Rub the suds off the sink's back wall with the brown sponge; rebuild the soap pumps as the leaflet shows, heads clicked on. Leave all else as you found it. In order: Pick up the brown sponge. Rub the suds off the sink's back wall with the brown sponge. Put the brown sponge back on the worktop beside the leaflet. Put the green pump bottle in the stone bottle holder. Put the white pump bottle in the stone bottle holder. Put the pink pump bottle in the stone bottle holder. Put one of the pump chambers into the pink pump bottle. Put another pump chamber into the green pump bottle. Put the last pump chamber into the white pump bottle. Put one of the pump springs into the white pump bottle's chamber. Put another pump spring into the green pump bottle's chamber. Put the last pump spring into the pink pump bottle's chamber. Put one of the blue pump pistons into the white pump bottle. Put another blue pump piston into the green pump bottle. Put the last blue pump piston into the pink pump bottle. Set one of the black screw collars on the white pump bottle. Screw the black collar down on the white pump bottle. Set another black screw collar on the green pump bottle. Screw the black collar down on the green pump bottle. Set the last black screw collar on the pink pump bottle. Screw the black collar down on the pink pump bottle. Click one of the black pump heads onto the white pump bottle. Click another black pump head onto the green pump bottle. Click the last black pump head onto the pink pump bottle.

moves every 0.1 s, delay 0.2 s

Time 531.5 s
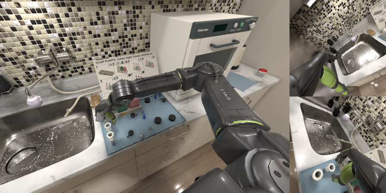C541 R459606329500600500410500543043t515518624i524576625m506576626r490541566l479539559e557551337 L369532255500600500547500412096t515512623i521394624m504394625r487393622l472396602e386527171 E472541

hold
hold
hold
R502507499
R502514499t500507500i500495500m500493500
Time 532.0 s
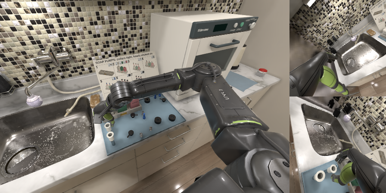C541 R459606329500600500410500543043t515518624i524576625m506576626r490541566l479539559e556551337 L369532255500600500547500412096t515512623i521394624m504394625r487393622l472396602e386527171 E472541

R502517500t500513500i500489500m500487500
R501515500t500512500i500489500m500487499
R501509499t500511500i500489500m500489499
Rt500504500i500496500
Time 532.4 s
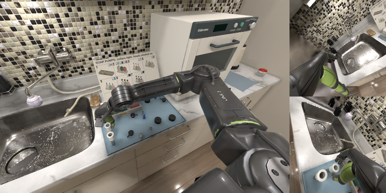C541 R459612329500600500410500543027t515526625i524569625m506567626r490541566l479539559e556556337 L369532255500600500547500412096t515512623i521394624m504394625r487393622l472396602e386527171 E472541

Rt500498500i500498500m500501500
Rt501504498i499499499m500498499
Rt501510497i499497499m500496498r500500497l500500498
R502498500
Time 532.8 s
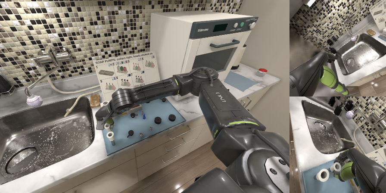C541 R459613328500600500410500543019t515529625i524563625m506562625r490541566l479539559e556556337 L369532255500600500547500412096t515512623i521394624m504394625r487393622l472396602e386527171 E472541

R502491500t501508498i499496499r500500497l501500497
R501481500r500500497
R501471501l501501498
R502465504t500507498r500500497l500500498e504480500
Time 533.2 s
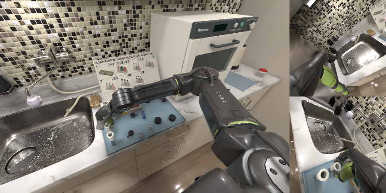C541 R459611328500600500410500543017t515531624i524564625m506562625r490541562l479540557e556554337 L369532255500600500547500412096t515512623i521394624m504394625r487393622l472396602e386527171 E472541

R505465518e509480499
R508468534r500501497l500500498e512484498
R510470543e511489498
R511472546r500501498l500501498e508491498
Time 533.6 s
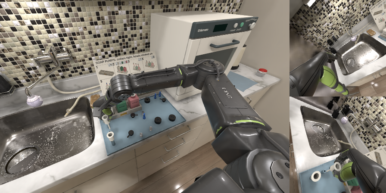C541 R460597334500600500410500543016t515532624i523564625m506562625r490541559l479540554e560546336 L369532255500600500547500412096t515512623i521394624m504394625r487393622l472396602e386527171 E472541

R510475547e506492498
R510479547r499501498l500501498
R511488546
R510501542
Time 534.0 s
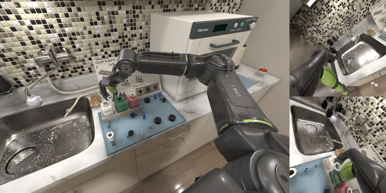C541 R464584357501600500410501543016t515532624i523564625m506562625r490542557l478541552e562543335 L369532255500600500547500412096t515512623i521394624m504394625r487393622l472396602e386526171 E472541

R507517526
R503528508
R502527500
R502520498
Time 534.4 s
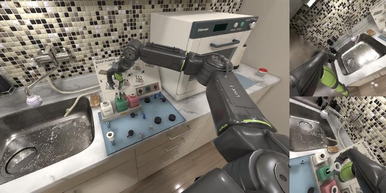C541 R467588369501600500410501543016t515532624i523564625m506562625r490542556l478541551e561547336 L369532255500600500547500412096t515512623i521394624m504394625r487393622l472396602e386526171 E472541

R502510499
R501503499
Rt499506499r500501500
hold
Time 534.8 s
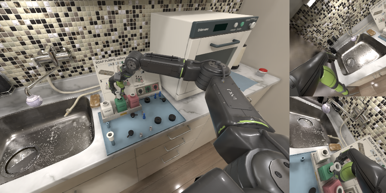C541 R467596369500600500410500543016t515532624i523564625m506562625r490542556l478541551e562550336 L369532255500600500547500412096t515512623i521394624m504394625r487393622l472396602e386526171 E472541

hold
R503501500501500503500
R504504501502500505500
R504506501502500503500e506503499
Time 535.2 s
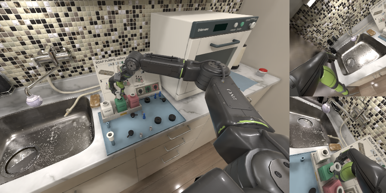C541 R467596369500600500410500543017t514531624i523563625m506562625r490543556l478541551e563551336 L369532255500600500547500412096t515512623i521394624m504394625r487393622l472396602e386526171 E472541

R502507500501500501500e502501500
R501509499e500503500
R501511499e500504500
R501507499
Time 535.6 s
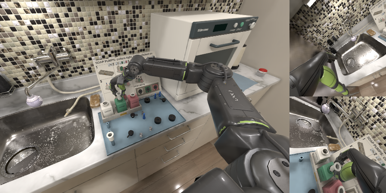C541 R467600370496600502410495543017t514531624i523563625m506562625r490543556l478541551e564552335 L369532255500600500547500412096t515512623i521394624m504394625r487393622l472396602e385527171 E472541

hold
hold
hold
Rt500503499i500498499m500498499
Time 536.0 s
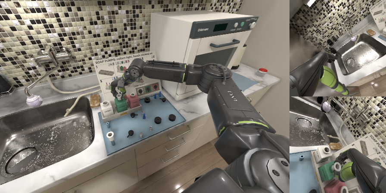C541 R467602369496600502410495543017t514531624i523563625m506562625r490543556l478541551e564553335 L369532255500600500547500412096t515512623i521394624m504394625r487393622l472396602e386526171 E472541

Rt500501500i500499500m500499500
Rt500498500i500502500m500502500
Rt500496500i500505500m500505500
Rt500489500i500511500m500512500r500499502l500499501
Rt501490500i500510500r500500504l500498505
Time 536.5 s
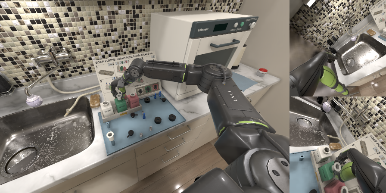C541 R467602369496600502410495543021t514529624i524565625m506564625r490543556l478541551e564553335 L369532255500600500547500412096t515512623i521394624m504394625r487393622l472396602e386526171 E472541

Ri500505500r500499504l500499504
Ri500501500r500497504
Rr500498504l501500502
Rr500499505
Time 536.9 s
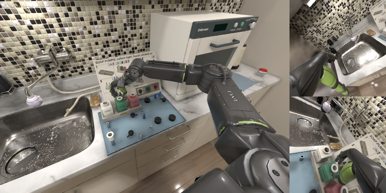C541 R467602369496600502410495543040t515519624i524574625m506574625r490541561l478540555e564553335 L369532255500600500547500412096t515512623i521394624m504394625r487393622l472396602e386526171 E472541

R501496497
R501492491l500500502
R500492478500501500500t500499500i500502500m500501500r500500501
R499495462l500500502
